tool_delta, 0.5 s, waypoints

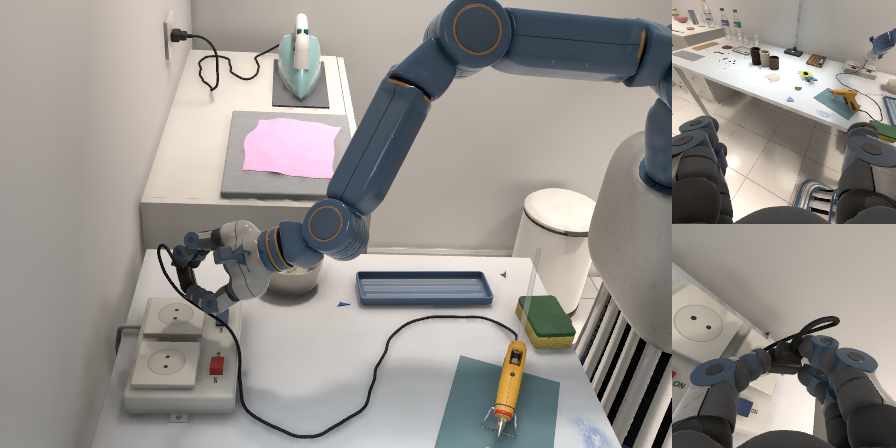R -153 619 806, -87 48 11, -27 -65 71, 24, tips 0 -23 115, 17 22 117, -17 25 118. L 765 472 621, -83 39 -41, -49 -12 86, 115, tips 0 72 116, 15 -71 117, -15 -71 117. Camera 753, 4 54 84, 100 -7 0

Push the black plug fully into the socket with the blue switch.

R500504530479510557485t500523484i499479487m502476486 L500500500
